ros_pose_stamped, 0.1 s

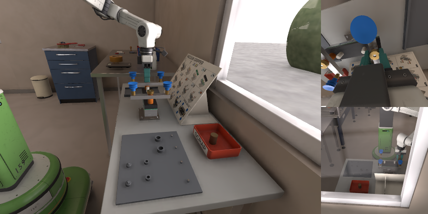R 629 126 163, 0 0 -100, 4 100 0, 28. Base. Camera 564 -649 395, 16 88 -45, 99 -16 3
pose: {position: {x: 0.6292, y: 0.1261, z: 0.1632}, orientation: {x: 0.020, y: 1.000, z: -0.001, w: 0.001}}
gripper: {position: 0.0282}
base: {forward: 0.0000, left: 0.0000, turn_left: 0.000}

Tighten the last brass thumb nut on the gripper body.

pose: {position: {x: 0.6296, y: 0.1259, z: 0.1641}, orientation: {x: 0.114, y: 0.993, z: -0.001, w: 0.001}}
gripper: {position: 0.0432}
base: {forward: 0.0001, left: 0.0001, turn_left: 0.000}
